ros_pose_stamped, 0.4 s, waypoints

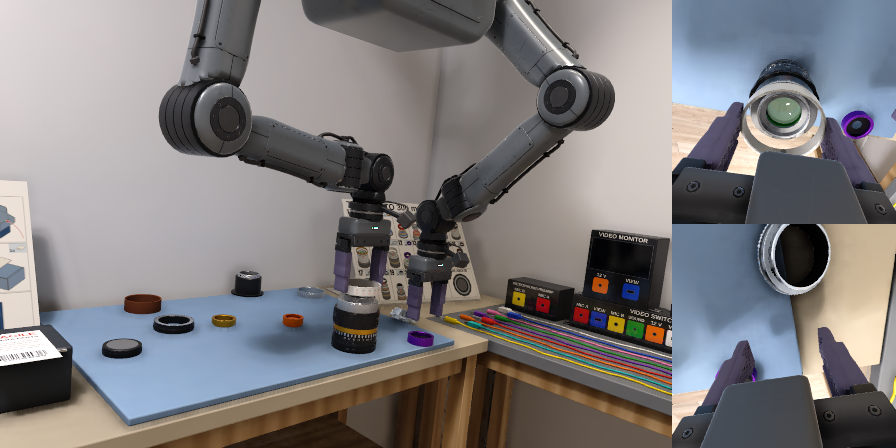R 70 -268 54, 0 0 -100, -2 -100 0, 68. L 68 -51 134, 0 0 -100, -1 -100 0, 80. Base. Camera -604 655 334, 73 -68 -10, -68 -73 9
right_pose: {position: {x: 0.0698, y: -0.2681, z: 0.0543}, orientation: {x: 1.000, y: -0.008, z: 0.002, w: 0.001}}
right_gripper: {position: 0.0678}
left_pose: {position: {x: 0.0681, y: -0.0512, z: 0.1339}, orientation: {x: -1.000, y: 0.007, z: 0.000, w: 0.001}}
left_gripper: {position: 0.0805}
base: {forward: 0.0000, left: 0.0000, turn_left: 0.000}

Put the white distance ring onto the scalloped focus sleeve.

left_pose: {position: {x: 0.0681, y: -0.0510, z: 0.1140}, orientation: {x: -1.000, y: 0.006, z: 0.000, w: 0.002}}
left_gripper: {position: 0.0675}
